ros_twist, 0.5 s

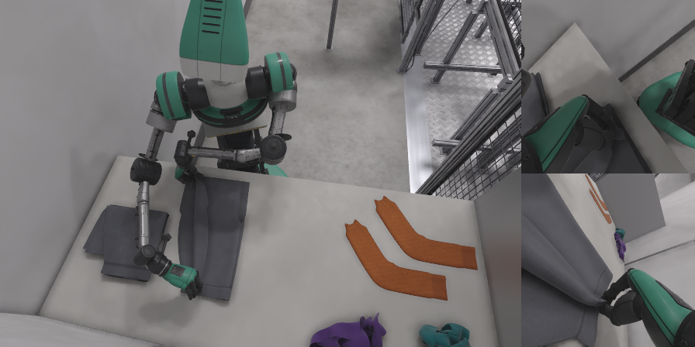R 701 -237 871, 46 9 -89, 26 94 23, 1, tips 15 36 125, 22 51 126, 8 52 127, -12 47 122, -28 49 109. L 243 -207 874, 14 38 -91, 32 85 41, 0, tips 16 -40 124, 22 -54 126, 4 -53 125, -12 -47 122, -28 -49 110. Base. Camera 905 47 1950, -50 2 -87, 17 98 -8

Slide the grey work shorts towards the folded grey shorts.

right_twist: {linear: {x: -0.001, y: -0.002, z: -0.002}, angular: {x: -0.33, y: 0.15, z: -0.16}}
right_gripper: {position: 0.000}
right_thumb: {thumb_x: 0.000, thumb_y: 0.000, thumb_z: 0.000}
right_index: {index_x: 0.000, index_y: 0.000, index_z: 0.000}
right_middle: {middle_x: 0.000, middle_y: 0.000, middle_z: 0.000}
right_ring: {ring_x: 0.000, ring_y: 0.000, ring_z: 0.000}
right_little: {little_x: 0.000, little_y: 0.000, little_z: 0.000}
left_twist: {linear: {x: -0.001, y: -0.004, z: -0.005}, angular: {x: -0.49, y: 0.19, z: 0.00}}
left_gripper: {position: 0.000}
left_thumb: {thumb_x: 0.000, thumb_y: 0.000, thumb_z: 0.000}
left_index: {index_x: 0.000, index_y: 0.000, index_z: 0.000}
left_middle: {middle_x: 0.000, middle_y: 0.000, middle_z: 0.000}
left_ring: {ring_x: 0.000, ring_y: 0.000, ring_z: 0.000}
left_little: {little_x: 0.000, little_y: 0.000, little_z: 0.000}
cmd_vel: {linear: {x: 0.000, y: 0.000}, angular: {z: 0.000}}
